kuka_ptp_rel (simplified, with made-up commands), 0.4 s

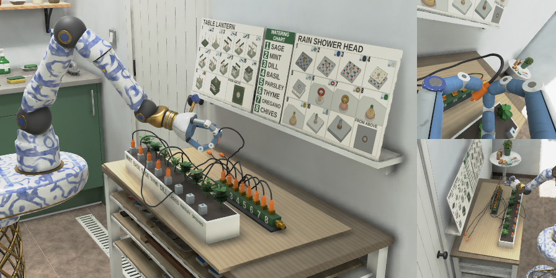R joints 65 27 26 123 18 -46 73, 494 -440 1111, 61 -75 -26, -79 -61 -8, 6, tips 0 -15 132, 6 7 131, -6 7 131. Torso joints 576. Base. Camera -369 -1752 1623, 50 81 -31, 85 -53 0

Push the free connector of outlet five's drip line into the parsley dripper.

PTP_REL {A1 10.01, A2 7.53, A3 -5.34, A4 7.50, A5 -25.46, A6 -18.31, A7 4.17}
GRIP(0.0)
SET_thumb({thumb_x 0.0, thumb_y 3.0, thumb_z -2.8})
SET_index({index_x -3.0, index_y -2.0, index_z -4.0})
SET_middle({middle_x 3.0, middle_y -2.0, middle_z -4.0})
